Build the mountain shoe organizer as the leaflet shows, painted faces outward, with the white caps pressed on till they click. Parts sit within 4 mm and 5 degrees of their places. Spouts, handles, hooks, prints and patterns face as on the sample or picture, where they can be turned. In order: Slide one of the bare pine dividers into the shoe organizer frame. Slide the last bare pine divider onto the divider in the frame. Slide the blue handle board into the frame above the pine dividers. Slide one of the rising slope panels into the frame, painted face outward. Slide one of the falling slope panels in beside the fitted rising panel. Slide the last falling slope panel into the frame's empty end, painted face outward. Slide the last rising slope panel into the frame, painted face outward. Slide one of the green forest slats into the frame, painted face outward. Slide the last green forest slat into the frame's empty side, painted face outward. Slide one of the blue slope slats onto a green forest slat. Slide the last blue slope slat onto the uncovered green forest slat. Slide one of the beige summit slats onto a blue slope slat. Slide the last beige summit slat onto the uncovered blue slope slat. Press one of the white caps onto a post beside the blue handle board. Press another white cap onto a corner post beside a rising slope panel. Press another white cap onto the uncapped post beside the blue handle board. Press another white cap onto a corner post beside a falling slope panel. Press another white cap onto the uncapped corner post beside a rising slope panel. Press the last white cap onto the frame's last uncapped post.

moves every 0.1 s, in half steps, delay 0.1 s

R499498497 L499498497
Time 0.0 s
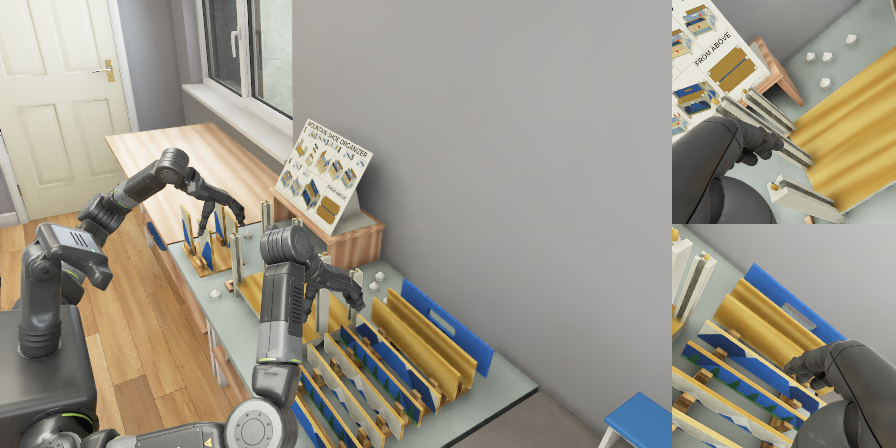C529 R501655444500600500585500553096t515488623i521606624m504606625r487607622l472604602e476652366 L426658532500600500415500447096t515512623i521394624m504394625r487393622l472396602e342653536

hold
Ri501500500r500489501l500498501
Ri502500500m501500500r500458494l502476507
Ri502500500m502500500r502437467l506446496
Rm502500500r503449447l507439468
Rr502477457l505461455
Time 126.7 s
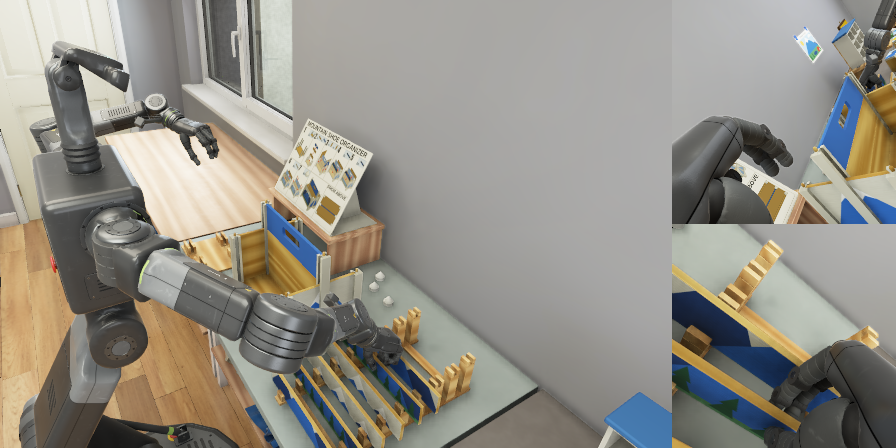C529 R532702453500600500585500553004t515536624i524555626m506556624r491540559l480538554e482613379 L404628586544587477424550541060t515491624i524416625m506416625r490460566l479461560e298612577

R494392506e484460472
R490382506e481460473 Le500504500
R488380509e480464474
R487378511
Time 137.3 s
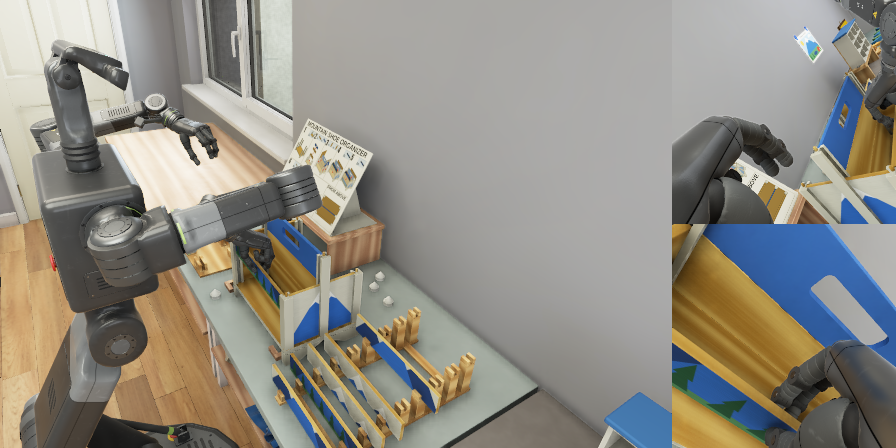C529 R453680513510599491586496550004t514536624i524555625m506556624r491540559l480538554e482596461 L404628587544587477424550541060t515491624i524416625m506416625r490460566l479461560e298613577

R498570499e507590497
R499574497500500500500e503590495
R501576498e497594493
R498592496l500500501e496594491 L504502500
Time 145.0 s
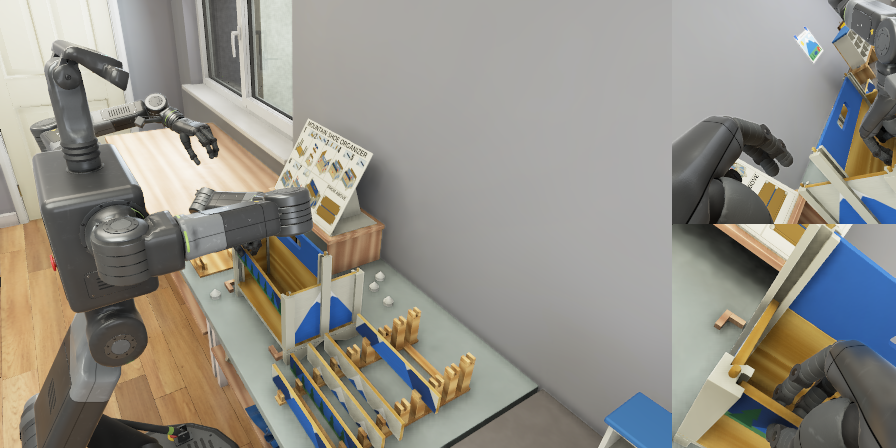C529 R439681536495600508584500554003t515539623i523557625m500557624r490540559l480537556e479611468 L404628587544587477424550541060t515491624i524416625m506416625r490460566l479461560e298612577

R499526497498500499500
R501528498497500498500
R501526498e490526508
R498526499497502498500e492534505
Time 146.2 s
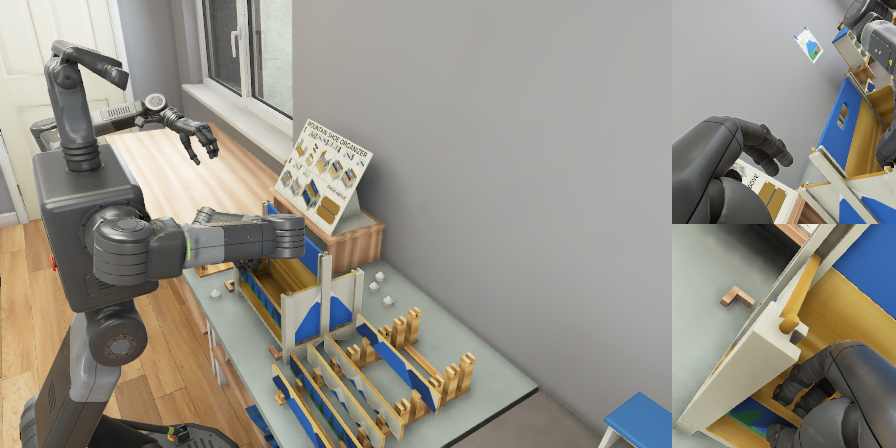C529 R439697536498600503585500553003t514539623i523557625m500557624r490540559l480537556e475627469 L404628587544587477424550541060t515491624i524416625m506416625r490460566l479461560e298612577

R499526497499500497500e489532498
R499526497e487534499
R500524500498502499500e488534497
R500516500e488530497
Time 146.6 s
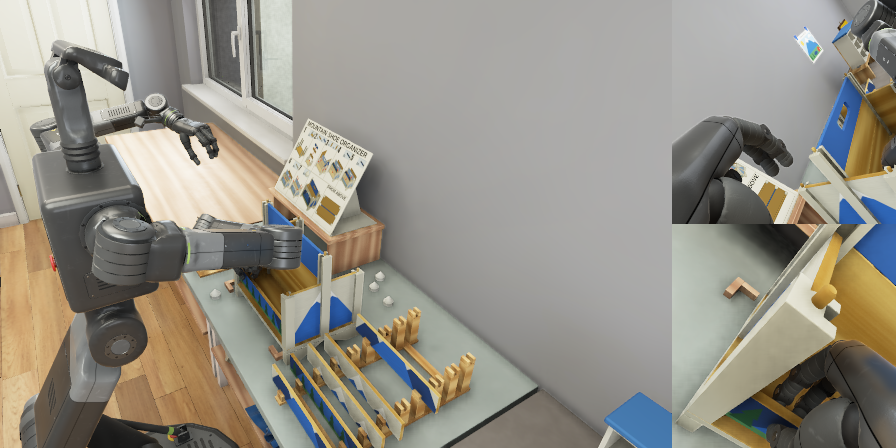C529 R439702536500600502585499553003t514539623i523557625m500557624r490540559l480537556e473634469 L404628587544587477424550541060t515491624i524416625m506416625r490460566l479461560e298612577

R501512498e491526495
R501506498500500500500
hold
hold
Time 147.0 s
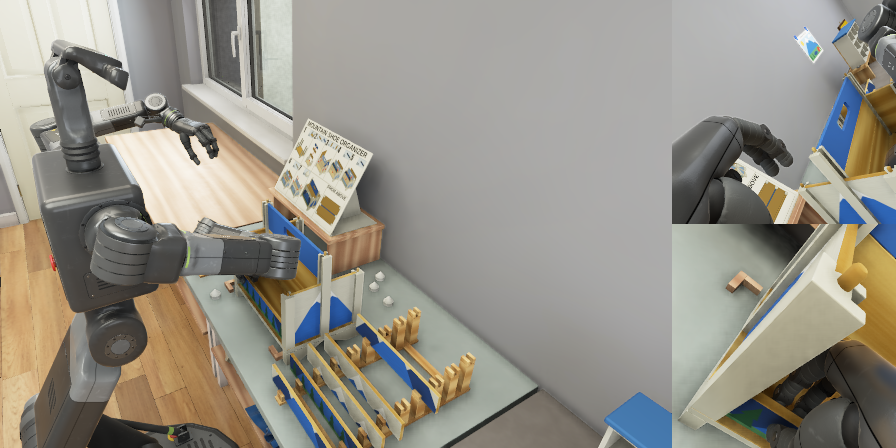C529 R439705537500600501585500553003t514539623i523557625m500557624r490540559l480537556e472638467 L404628587544587477424550541060t515491624i524416625m506416625r490460566l479461560e298612577

hold
R499500497t502517493i499491497m502491496e496508500
Rt501500500i500499500m500499500e495516497
Rt500499500i500501500m500501500
Rt500499500i500502500m500502500
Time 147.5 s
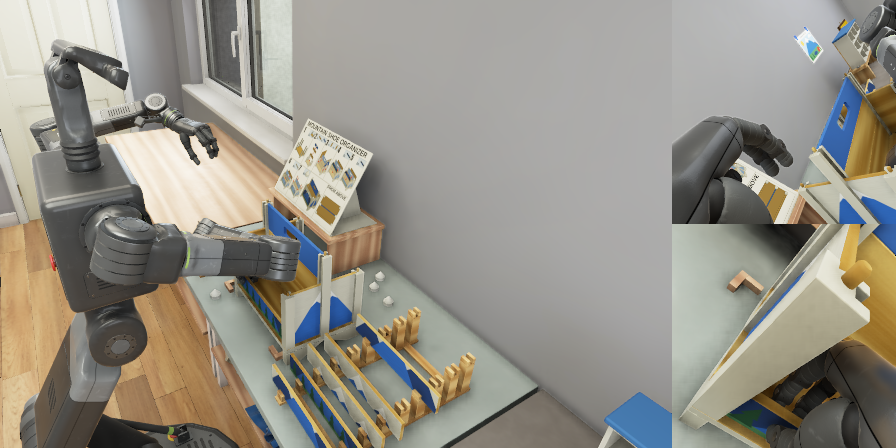C529 R439705537500600501585500553004t514538623i523557625m500557625r490540559l480537556e472640467 L404628587544587477424550541060t515491624i524416625m506416625r490460566l479461560e298612577

Rt500499500i500502500m500502500
R501498498t500497500i500503500m500502500r500500501
R501488498t500489500i500509500m501510500r500500503l500500501
R501472498t501486500i500512500m503514500
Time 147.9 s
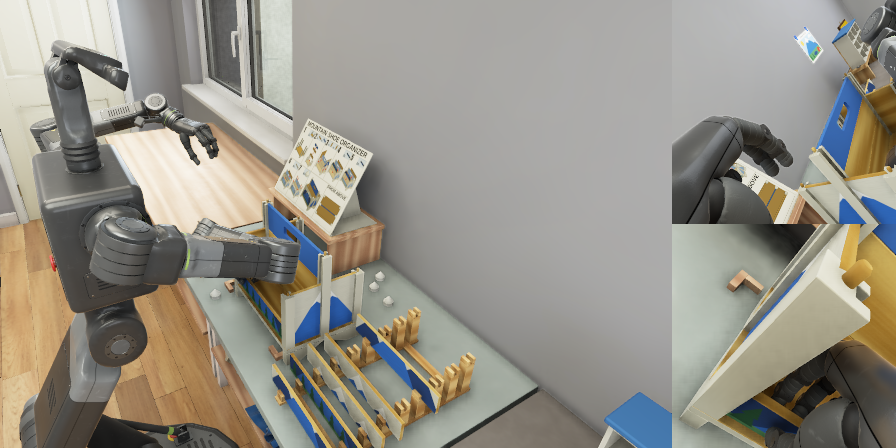C529 R439705536500600501585500553011t514535624i523561625m500561625r491540560l480537556e472640466 L404628587544587477424550541060t515491624i524416625m506416625r490460566l479461560e298612577

R501446498m505511500r499501503
R503424499i501505500m504504500r499501504l500501501
R501404498m503500500e513452510
R501394498r500500502e513444513
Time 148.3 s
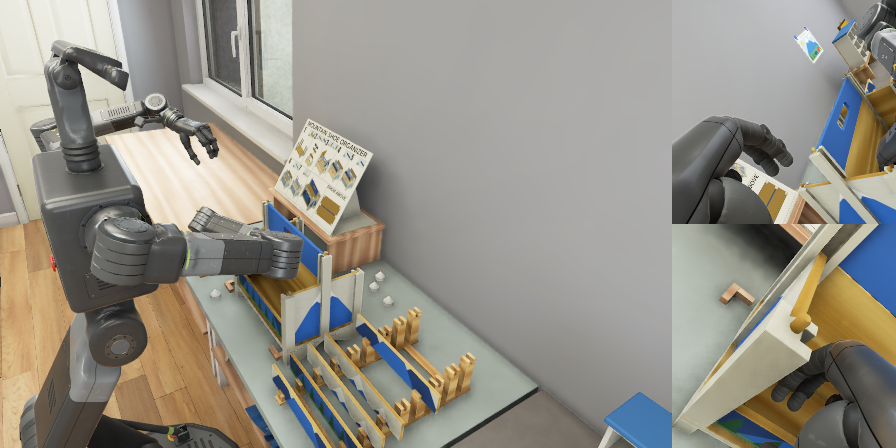C529 R439694537500600501585500553035t515522624i523572625m505573625r490540564l479538557e473637467 L404628587544587477424550541060t515491624i524416625m506416625r490460566l479461560e298612577

R501388498r500500501l500501501e511442513
R501388498e510446511
R501396498e506440513
R501410498l500501501e506426513
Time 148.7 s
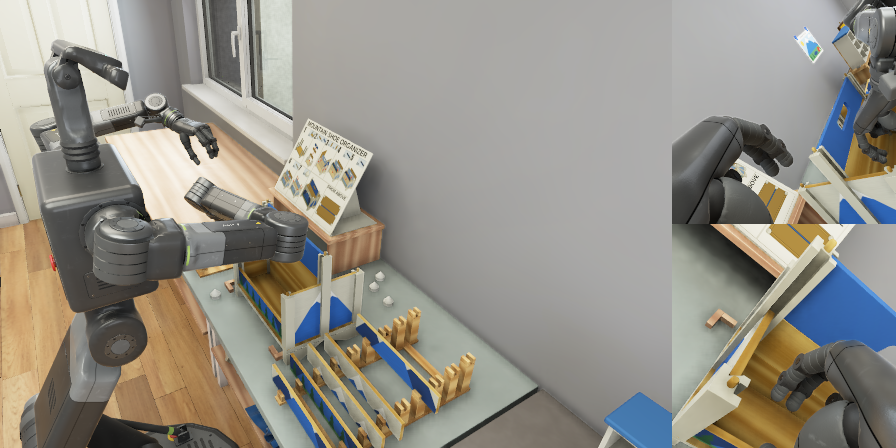C529 R439673537500600501585500553036t515522624i524572625m506572625r490541566l479539558e476626468 L404628587544587477424550541060t515491624i524416625m506416625r490460566l479461560e298612577

R501434498e502432513
R501456498e499448509
R499480497e500472504
hold
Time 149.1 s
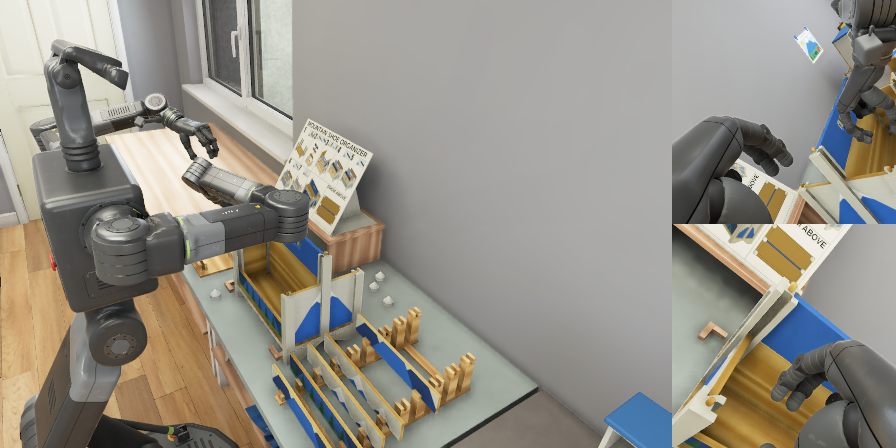C529 R439661536500600501585500553036t515522624i524572625m506572625r490541566l479539559e477614470 L404628587544587477424550541060t515491624i524416625m506416625r490460566l479461560e298612577

R501498498m501500500
hold
R501498498
B501503503
B502510514
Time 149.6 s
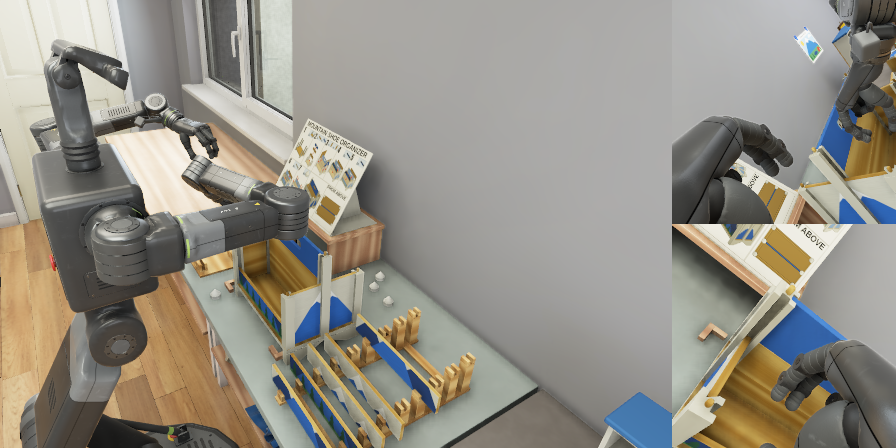C529 R439661537500600501585500553036t515522624i524572625m507572625r490541566l479539559e477612470 L404628587544587477424550541060t515491624i524416625m506416625r490460566l479461560e298612577

B505522529
B507533544
B509543556
B509549564
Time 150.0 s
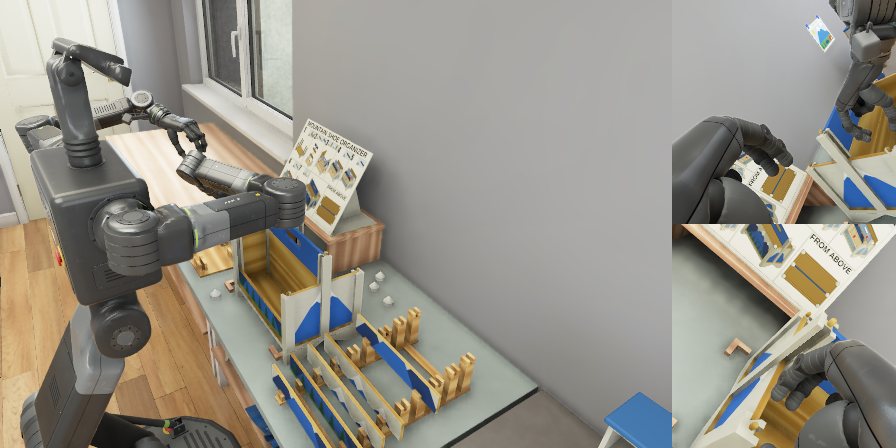C529 R429661550499600501580500561036t515522624i524572625m507572625r490541566l479539559e474612485 L390628597546587481420549534060t515491624i524416625m506416625r490460566l479461560e288612578

B509553570
B509553570
B509549566
B508544558
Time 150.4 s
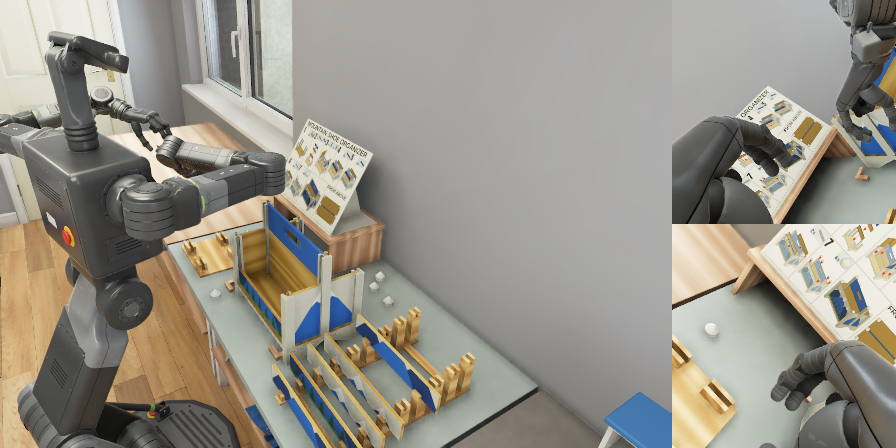C529 R402661579500600500566500575036t515522624i524572625m507572625r490541566l479539559e460612522 L354629618549587490415550517060t515491624i524416625m506416625r490460566l479461560e260612578

B507535548
B505525534
B503513518
hold
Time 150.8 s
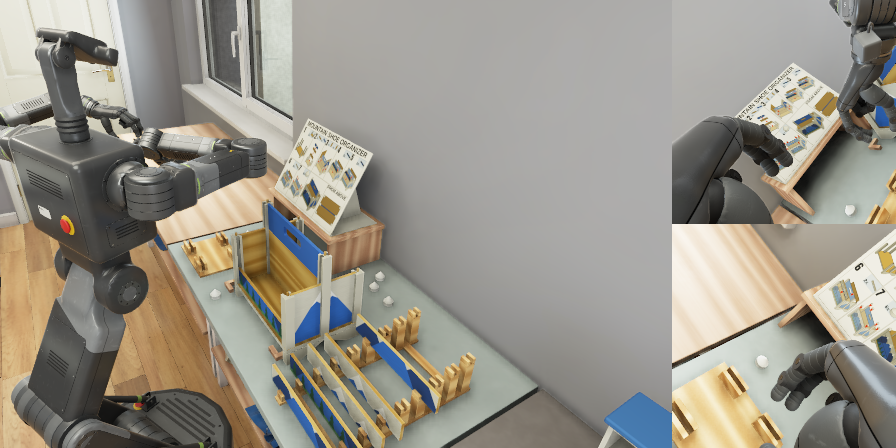C529 R383661594500600500556500583036t515522624i524572625m507572625r490541566l479539559e447612546 L330629626550587496414550507060t515491624i524416625m506416625r490460566l479461560e239612574

hold
hold
hold
hold
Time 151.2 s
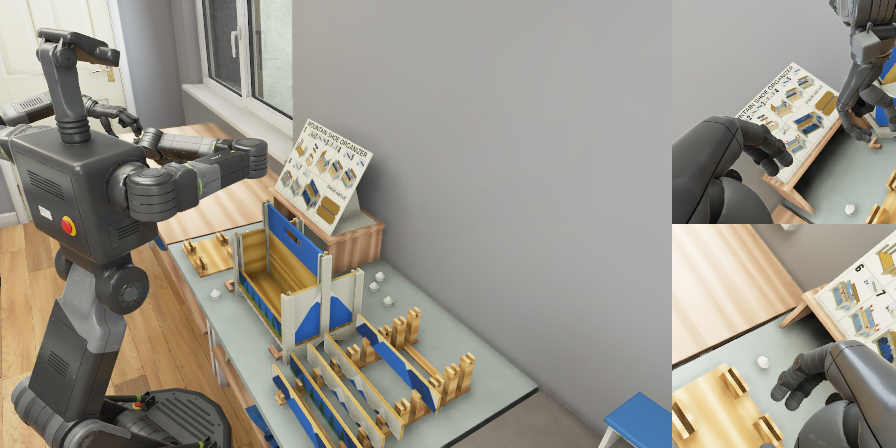C529 R384661593499600501556500583036t515522624i524572625m507572625r490541566l479539559e446612548 L331628624549587497413549507060t515491624i524416625m506416625r490460566l479461560e238612574

hold
hold
hold
hold
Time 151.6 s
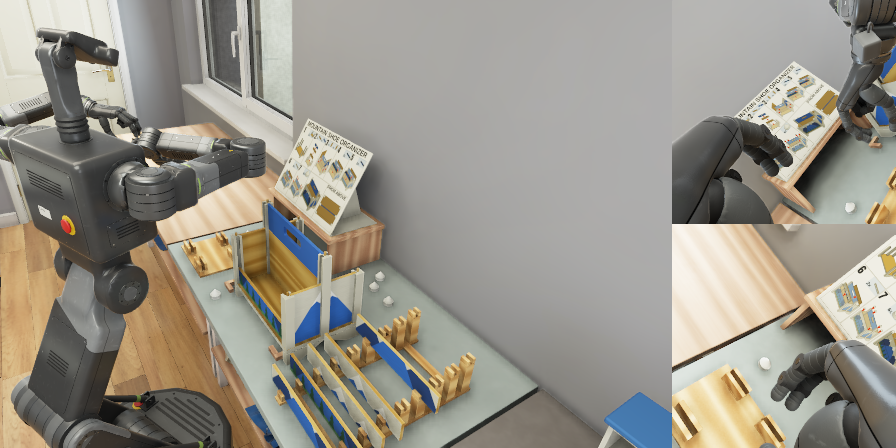C529 R382661594500600500556500583036t515522624i524572625m507572625r490541566l479539559e445612548 L330628625550587496414550507060t515491624i524416625m506416625r490460566l479461560e238612574

hold
R504498498
R514496497
R529492494500502500500
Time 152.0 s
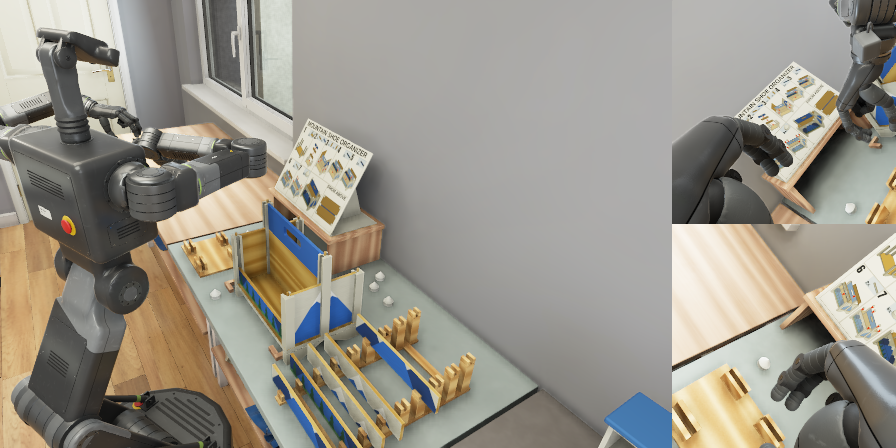C529 R383661593499600501556500583036t515522624i524572625m507572625r490541566l479539559e445612548 L330628625550587497413550507060t515491624i524416625m506416625r490460566l479461560e238612574

R558484488
R584478480500504500500
R607474473500506500500
R616470469500506500500e582478428
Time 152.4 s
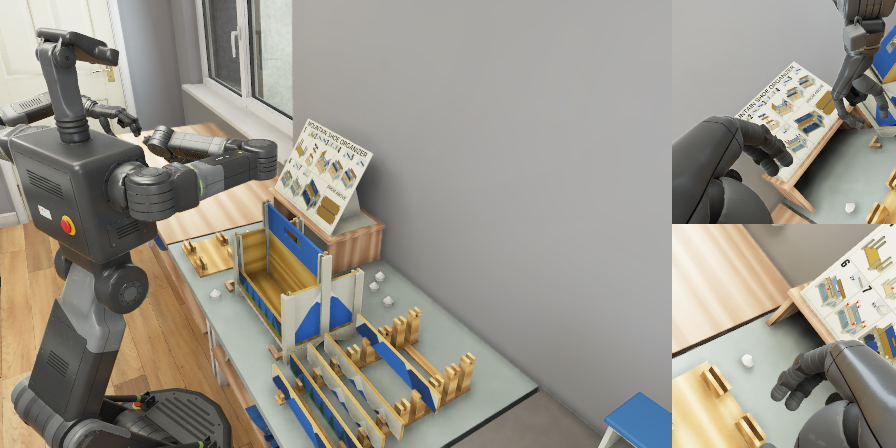C529 R395658591499600501558500582036t515522624i524572625m507572625r490541566l479539559e453611543 L330628625550587497414550507060t515491624i524416625m506416625r490460566l479461560e238612574

R618468466500506500500e581474418
R615468463500506500500
R614466461500506500500
R613468458500506500500
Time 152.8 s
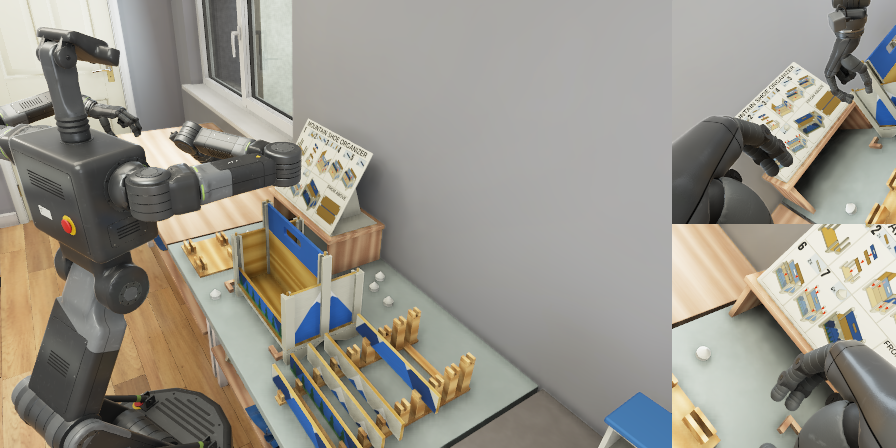C529 R417652585499600501561500579036t515522624i524572625m507572625r490541566l479539559e470607527 L331628625550587497413550507060t515491624i524416625m506416625r490460566l479461560e238612574

R612466452498506499500
R610466449498506499500e548482389 Le500500500
R605464444500506500500e542482383
R606464439500508500500e531482381
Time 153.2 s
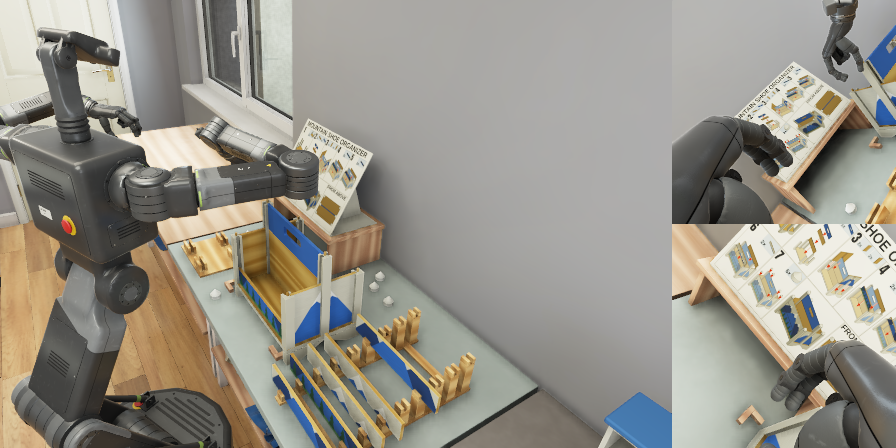C529 R439646576499600500564500577036t515522624i524572625m507572625r490541566l479539559e481605506 L330628625550587497413550507060t515491624i524416625m506416625r490460566l479461560e238612574

R603470433500508500500 Le500500500
R603476429498508499500
R599484424500506500500
R596498420500506500500
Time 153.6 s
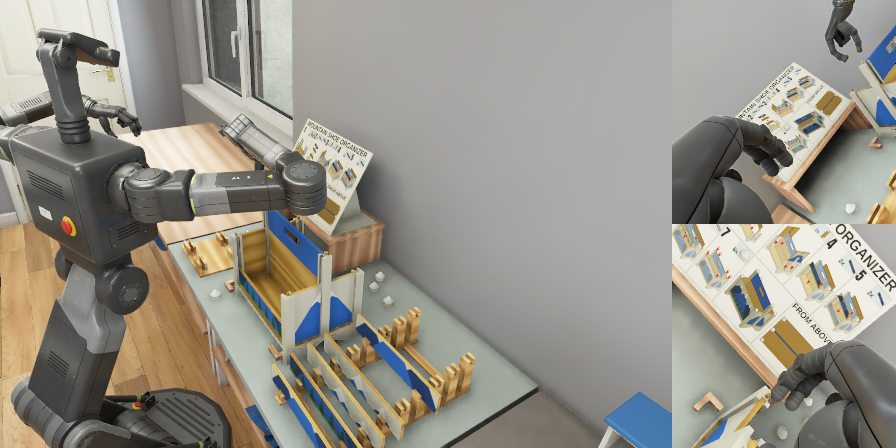C529 R458640563500600501568500573036t515522624i524572625m507572625r490541566l479539559e487602482 L330628625550587497414550507060t515491624i524416625m506416625r490460566l479461560e238612574

R593500413500508500500
R586498409498508499500
R579500405498508499500
R574500402500508500500
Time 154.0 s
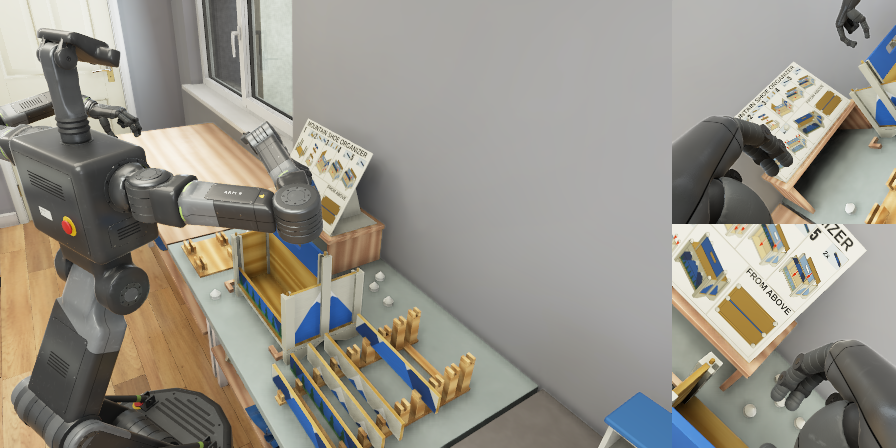C529 R476640546500600500571500570036t515522624i524572625m507572625r490541566l479539559e484605457 L330628625550587497413550507060t515491624i524416625m506416625r490460566l479461560e238612574

R570500397500508500500
R565498394500508500500
R558500390498508499500
R553500387500508500500
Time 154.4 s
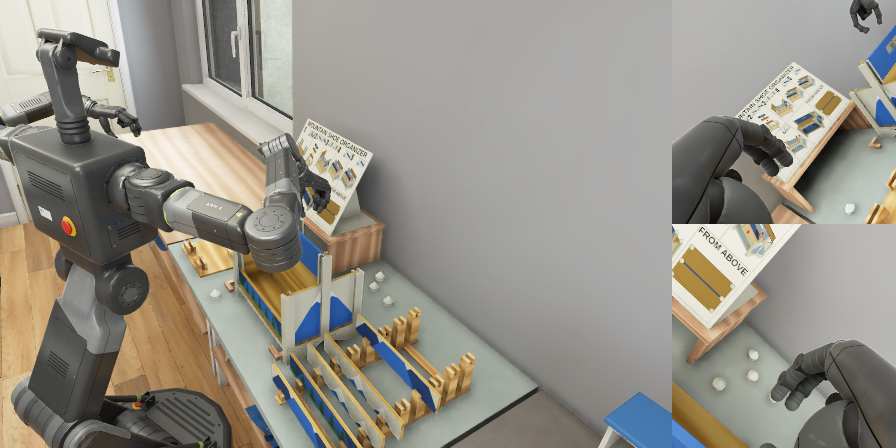C529 R489640526500600500575500566036t515522624i524572625m507572625r490541566l479539559e475606434 L330628625550587497414550507060t515491624i524416625m506416625r490460566l479461560e238612574

R545500385500508500500e417510404
R540500382500508500500e413512411
R533504382498506499500e409516423
R528512382498506499500e405512432
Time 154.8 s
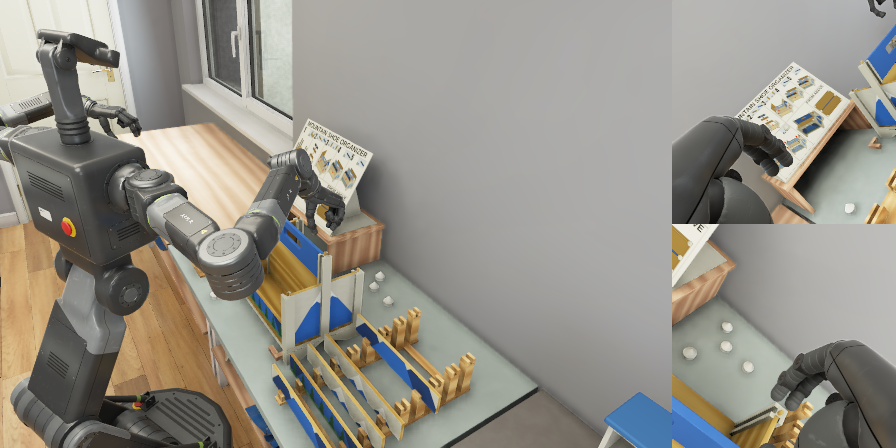C529 R497641503500600501578500562036t515522624i524572625m507572625r490541566l479539559e459608415 L330628625550587497413550507060t515491624i524416625m506416625r490460566l479461560e238612574

R522530388500506500500e405514441
R518548395500506500500e405516448
R512570405500506500500
R508586416
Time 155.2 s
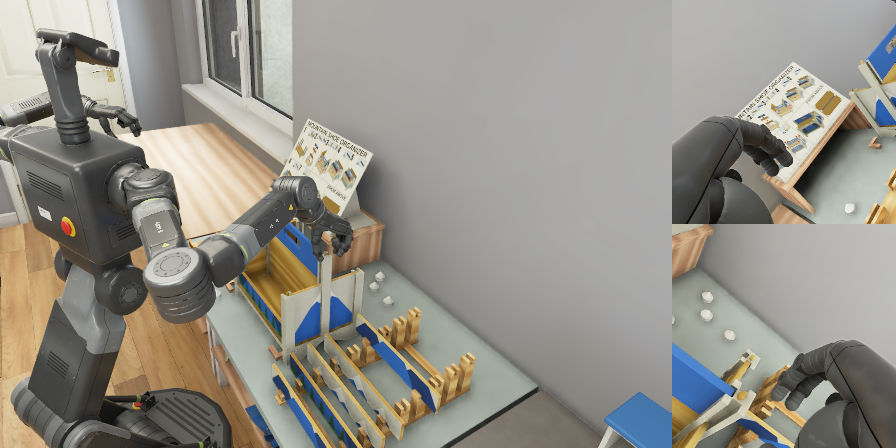C529 R501647481500600501580499559036t515522624i524572625m507572625r490541566l479539559e441611403 L330628625550587497413550507060t515491624i524416625m506416625r490460566l479461560e238612574

R505594424499504502500e434512477
R504598426497504501500e443514482
R504596426498504499500e445520486
R501596424498504499500e452518490
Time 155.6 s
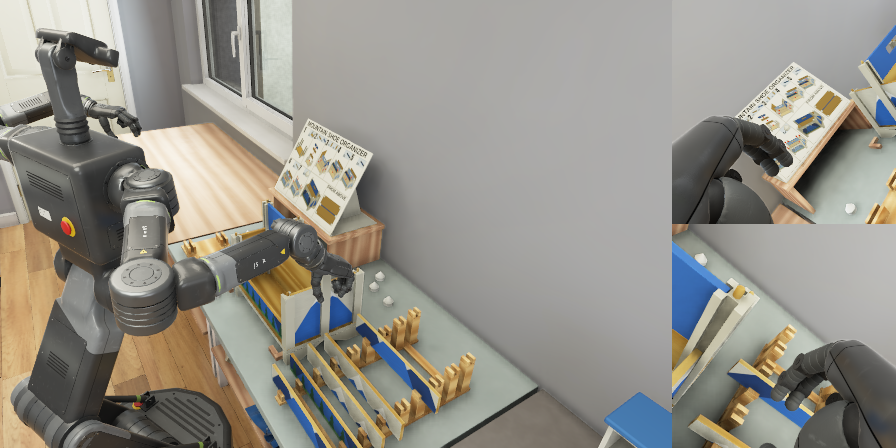C529 R502666466500600500582500557036t515522624i524572625m507572625r490541566l479539559e428613398 L330628625550587497413550507060t515491624i524416625m506416625r490460566l479461560e238612574

R499592423500504500500
R497596424500504500500e474488494
R495594423500504500500e493462496
R495594423500504500500e510450499
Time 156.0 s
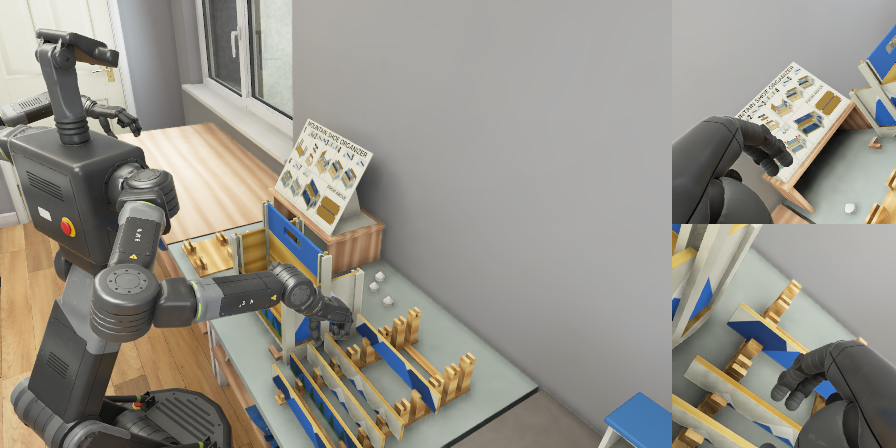C529 R502684451500600501583500555036t515522624i524572625m507572625r490541566l479539559e420615397 L330628625550587497413550507060t515491624i524416625m506416625r490460566l479461560e238612574

R496586425500504500500e521458503
R496576432498504499500e512494500
R496558449e496518500
R498536468
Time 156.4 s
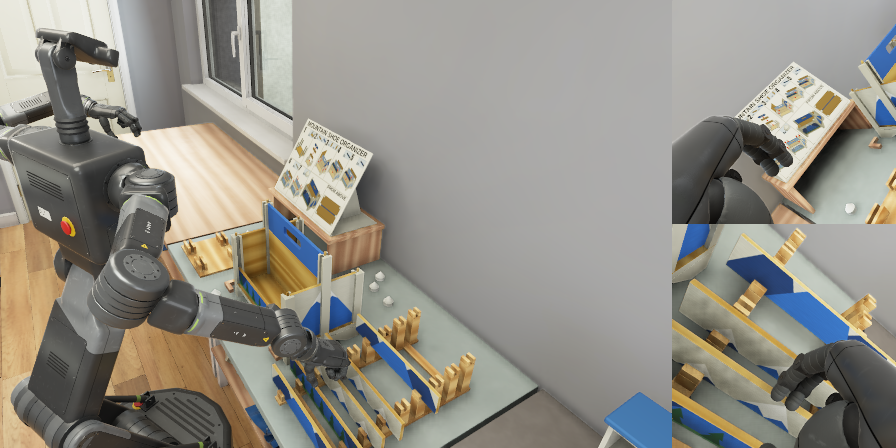C529 R500701436500600500585500553036t515522624i524572625m507572625r490541566l479539559e423608397 L331628625550587497413550507060t515491624i524416625m506416625r490460566l479461560e238612574

R498516485
hold
hold
hold
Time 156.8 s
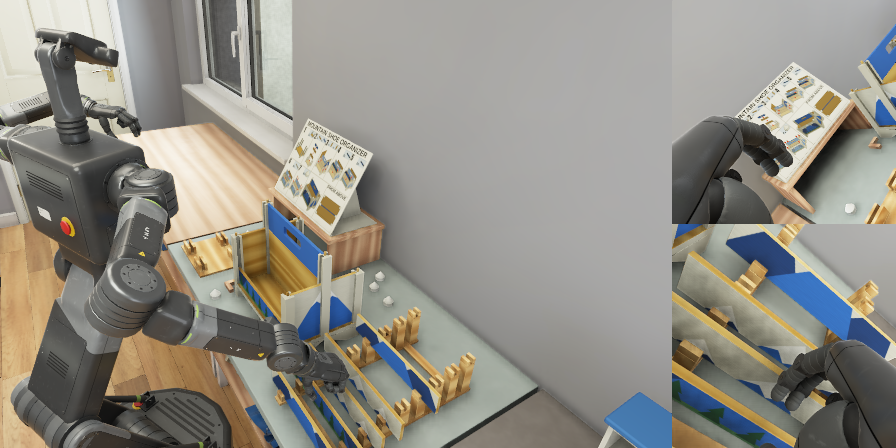C529 R500704433500600500585500553036t515522624i524572625m507572625r490541566l479539559e421612397 L330628625550587497413550507060t515491624i524416625m506416625r490460566l479461560e238612574

hold
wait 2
R500498504
hold
R501500505
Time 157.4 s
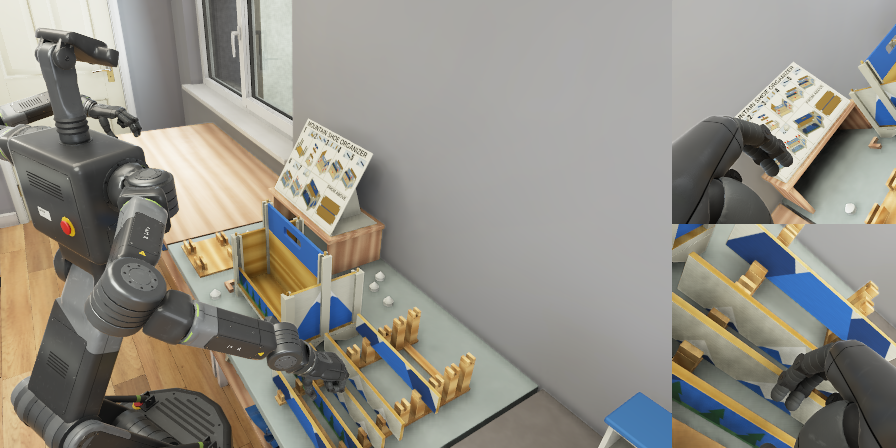C529 R500704433500600500585500553036t515522624i524572625m507572625r490541566l479539559e421612397 L330628625550587497413550507060t515491624i524416625m506416625r490460566l479461560e238612574

hold
hold
hold
R500504500t500503500i500495500m500496500
R501512498
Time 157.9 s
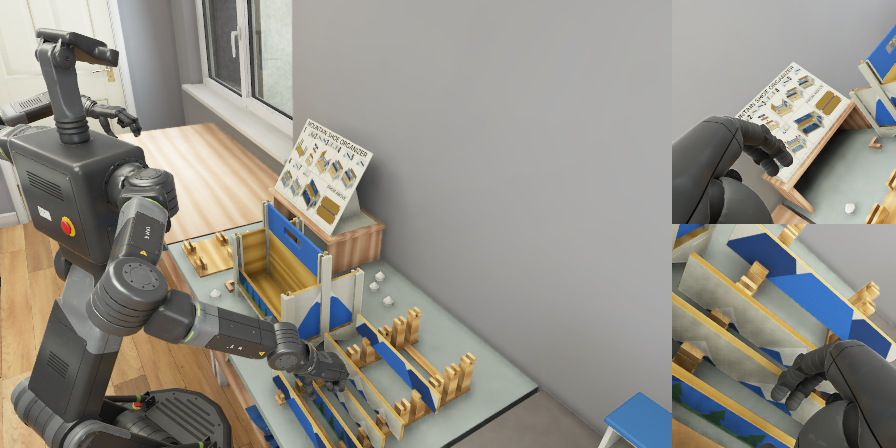C529 R500704433500600500585500553036t515522624i524572625m507572625r490541566l479539559e422612397 L330628625550587497413550507060t515491624i524416625m506416625r490460566l479461560e238612574

R501522498t500503501i500495500m500496501
R501526498t500503501i500495500m500496501
R500526500i500495500m500495500
R502522501t500505500i500495500m500494500
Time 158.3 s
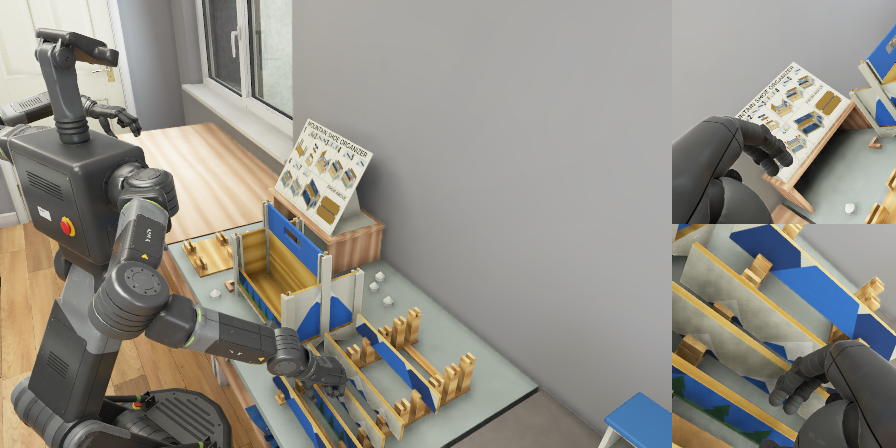C529 R500708433500600500585500553027t515525624i524566625m507568626r490541566l479539559e422615397 L330628625550587497413550507060t515491624i524416625m506416625r490460566l479461560e238612574

R501518503t500505500i500495500m500494500
R502512501t500505500i500495500m500495500
R499506502t500505500i500495500m500494500
Rt500505500
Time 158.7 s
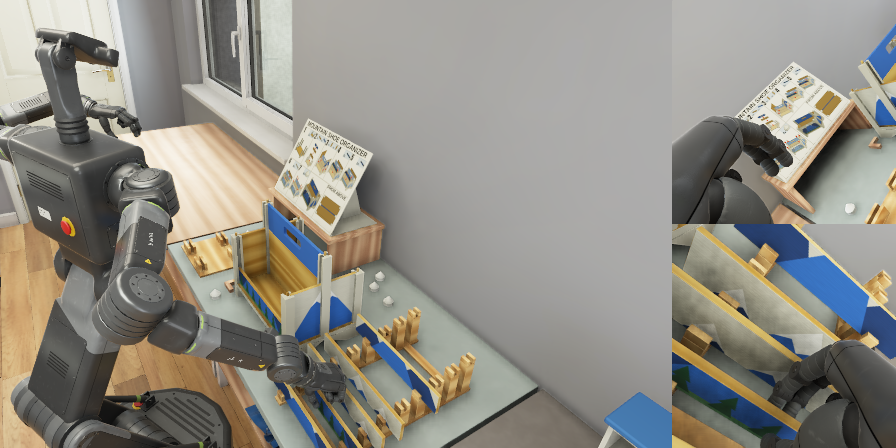C529 R500712433500600500585500553015t515530625i524560625m507560626r490541566l479539559e423617397 L330628625550587497413550507060t515491624i524416625m506416625r490460566l479461560e238612574

Rt500505500
Rt500503499i499498499m500497499
Rt501512496i498493498m499493497r500500498l500500499
Rt502519492i498490496m499490494r500500497l501500497
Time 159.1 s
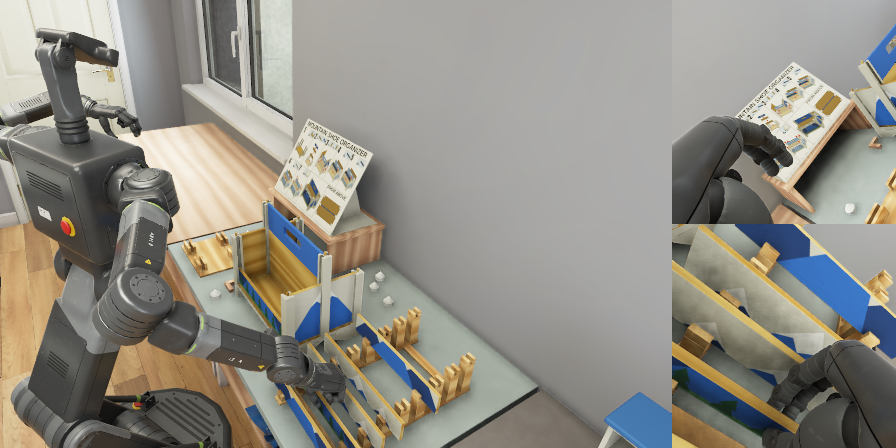C529 R500712433500600500585500553007t515535625i524557625m507557626r490541566l479539559e423617397 L330628625550587497413550507060t515491624i524416625m506416625r490460566l479461560e238612574

hold
Rm499490495r500500497l501501497
Rt502519493i498490497r500500497
Rt502522492i498489496m499488495l500500498
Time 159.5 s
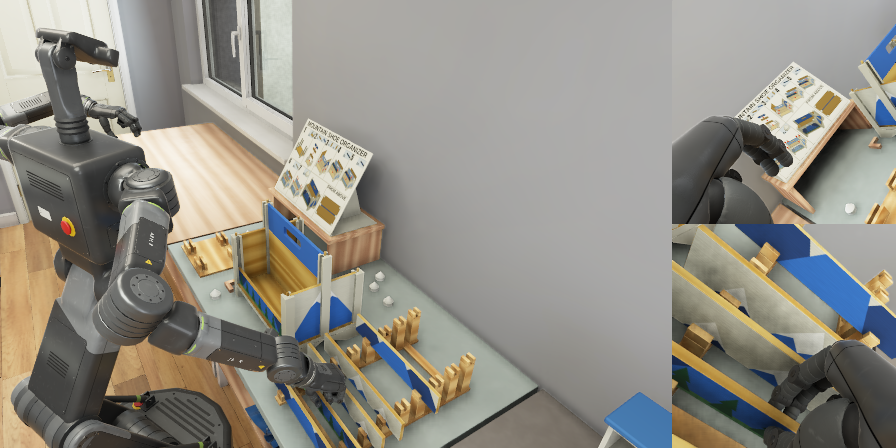C529 R500712433500600500585500553004t515536624i524555625m506555625r490540563l479540556e423617397 L331628625550587497413550507060t515491624i524416625m506416625r490460566l479461560e238612574

Rr500500497l500500498
Rt502522491l502497501
Ri497489495
hold
hold
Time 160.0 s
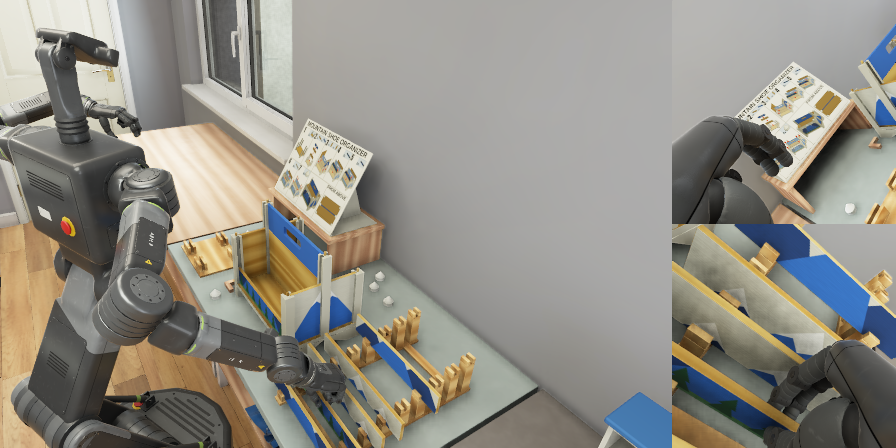C529 R500712433500600500585500553004t515537624i524555625m507555625r490540559l480537555e423617397 L331628625550587497413550507060t515491624i524416625m506416625r490460566l479461560e238612574

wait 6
R502486501
R502468501
R501436503
R499410506500498500500
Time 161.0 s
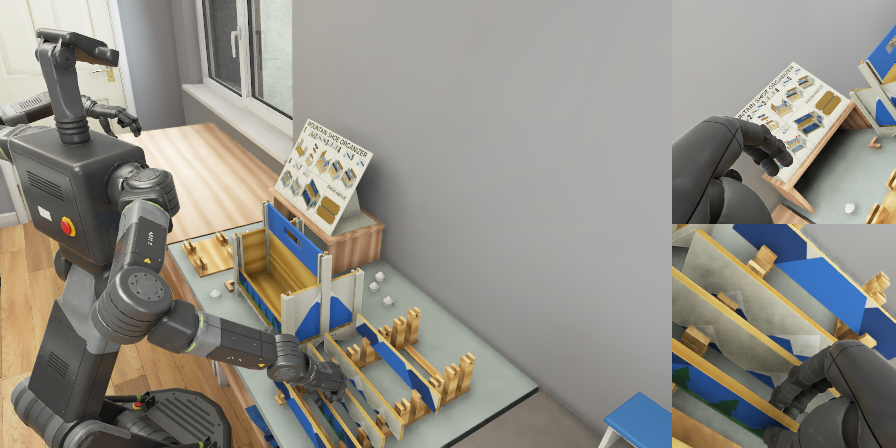C529 R500710433500600500585500553004t515537624i524555625m507555626r490540559l480537555e422616397 L331628625550587497413550507060t515491624i524416625m506416625r490460566l479461560e238612574

R501388514500492500500
R499378521500486500500
R502376524500482500500
R500376523500480500500
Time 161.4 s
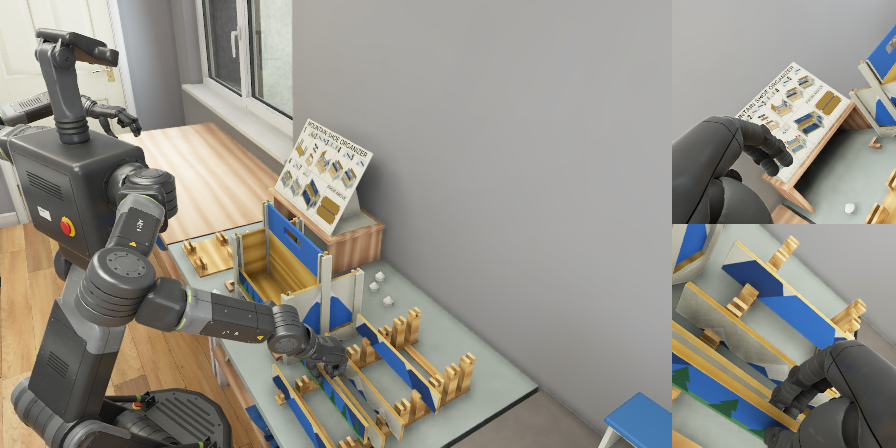C529 R500691434500600500582500557004t515537624i524555625m507555626r490540559l480537555e418605396 L330628625550587497413550507060t515491624i524416625m506416625r490460566l479461560e238612574

R501376526502480501500
R502380529502478501500
R501402538500470500500
R500430547499462502500
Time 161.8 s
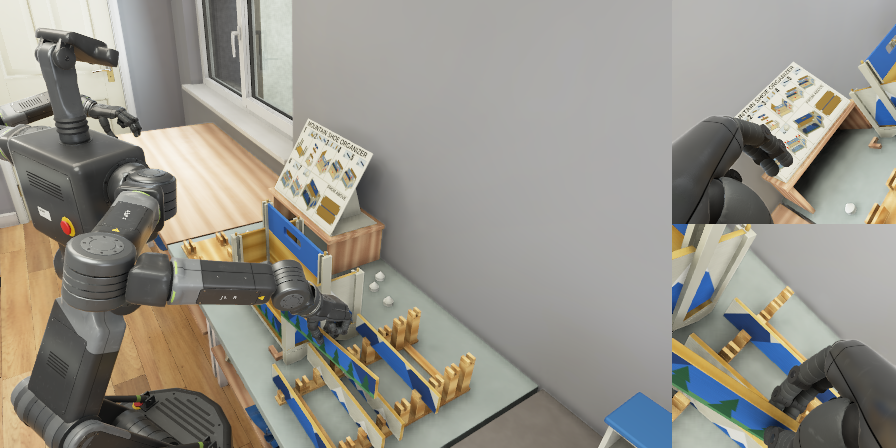C529 R500667439500600500574500567004t515537624i524555625m507555626r490540559l480537555e414599396 L330628625550587497413550507060t515491624i524416625m506416625r490460566l479461560e238612574

R501454554499458502500
R503464553502456501500
R502468555502456501500
R501468554502458501500
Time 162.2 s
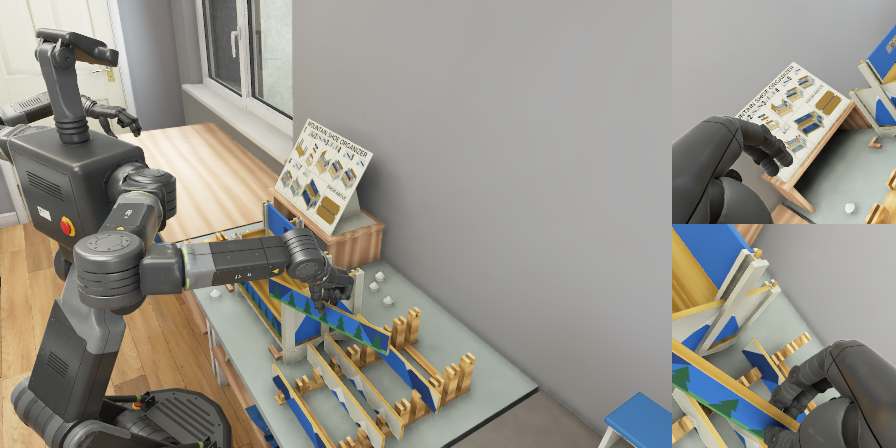C529 R499656448500600500553500585004t515537624i524555625m507555626r490540559l480537555e419599397 L330628625550587497413550507060t515491624i524416625m506416625r490460566l479461560e238612574

R501468554500458500500
R501468554500456500500
R501468557500456500500
R501468554500458500500
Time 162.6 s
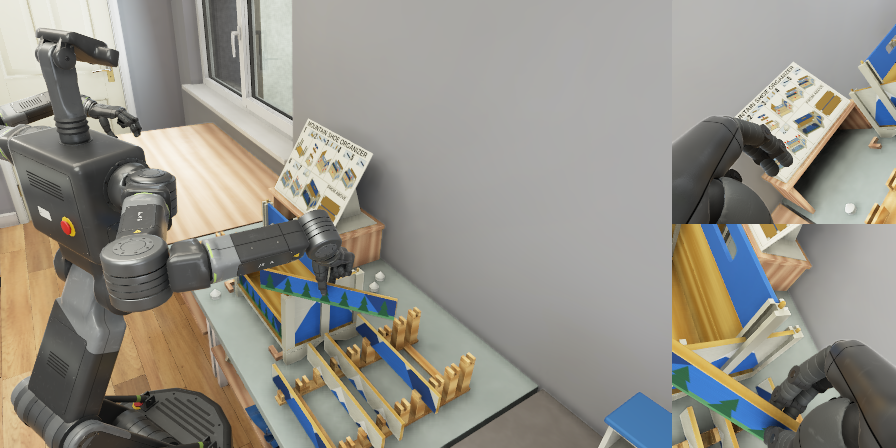C529 R499650458500600500526500596004t515537624i524555625m507555626r490540559l480537555e429601399 L330628625550587497413550507060t515491624i524416625m506416625r490460566l479461560e238612574

R501468554500456500500
R501468554500456500500
R500468556500456500500
R501468554500458500500
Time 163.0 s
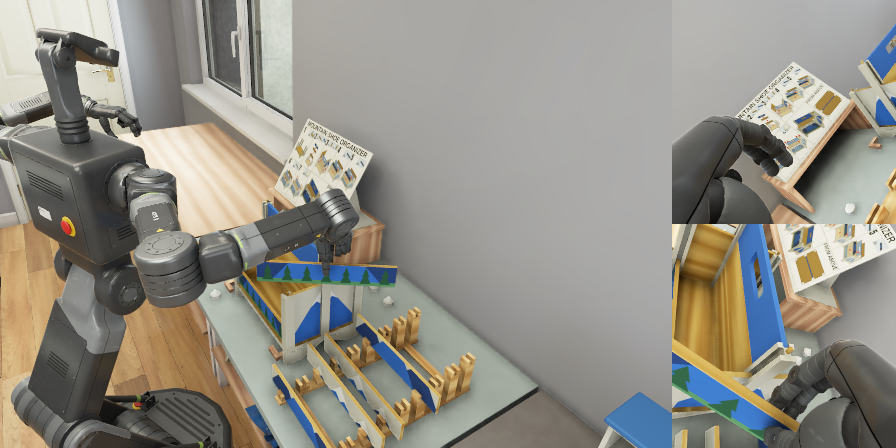C529 R499644469500600500497500600004t515537624i524555625m507555626r490540559l480537555e440602403 L331628625550587497413550507060t515491624i524416625m506416625r490460566l479461560e238612574

R501468554499458502500
R501468554499458502500
R498468555500458500500
R498470555500456500500
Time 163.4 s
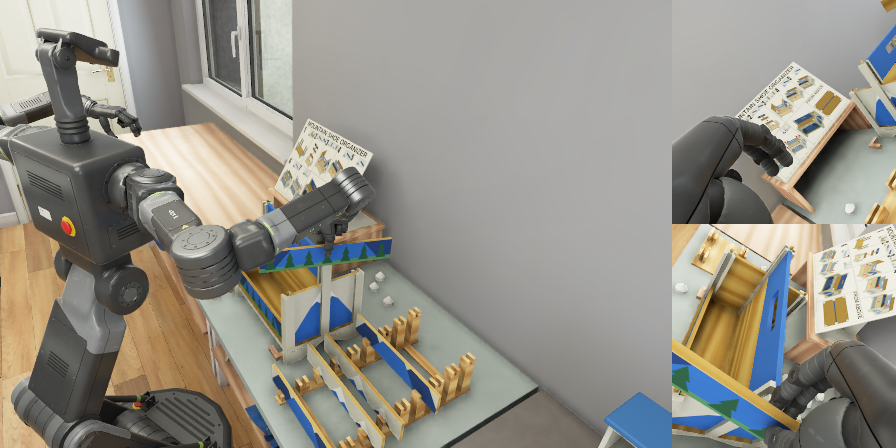C529 R499638479500600500469500595004t515537624i524555625m507555626r490540559l480537555e452603410 L331628625550587497413550507060t515491624i524416625m506416625r490460566l479461560e238612574

R501472554500456500500
R501476554500456500500
R501484554500458500500
R499492553500458500500
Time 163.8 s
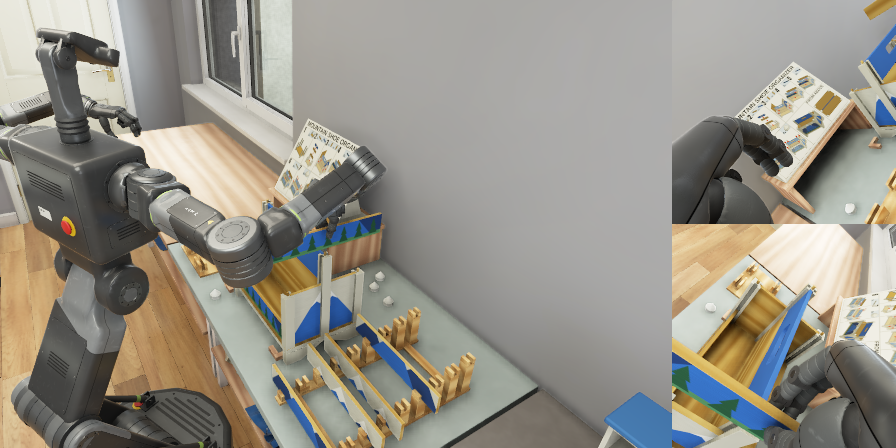C529 R499632489500600500443500582004t515537624i524555625m507555626r490540559l480537555e464604420 L331628625550587497413550507060t515491624i524416625m506416625r490460566l479461560e238612574

R501496554500458500500
R500498556500458500500
R500498556500456500500
R500500556498456499500
